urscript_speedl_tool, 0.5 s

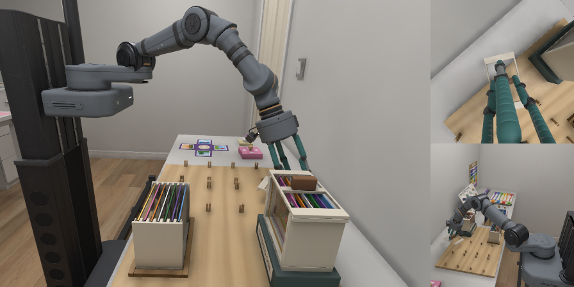R 237 306 567, 39 89 -24, 1 -27 -96, 51. Base. Camera 398, 1 33 94, 100 -4 0

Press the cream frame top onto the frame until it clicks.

speedl(in_tool([-0.122, 0.040, -0.178, -0.19, -0.18, 0.54]), a=5)
rq_move(172)
set_base([0.000, 0.000, 0.000])
